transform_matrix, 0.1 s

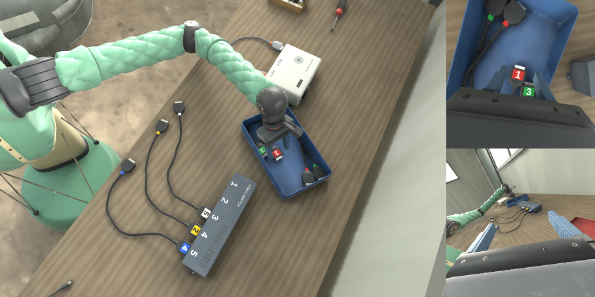R 687 -34 248, -7 100 -7, 99 6 -12, 110. L 529 841 51, 39 6 -92, 16 -99 0, 56. Camera 821 482 1014, -36 19 -92, 43 90 2
right matrix: 0.115 0.991 -0.066 0.687 0.079 0.057 0.995 -0.034 0.990 -0.119 -0.072 0.248; gripper: 0.110
left matrix: 0.909 0.156 0.386 0.529 0.142 -0.988 0.065 0.841 0.391 -0.004 -0.920 0.051; gripper: 0.056

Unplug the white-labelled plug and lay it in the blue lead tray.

right matrix: 0.114 0.991 -0.066 0.687 0.078 0.057 0.995 -0.034 0.990 -0.119 -0.071 0.248
left matrix: 0.904 0.174 0.391 0.531 0.157 -0.985 0.074 0.835 0.398 -0.006 -0.917 0.098
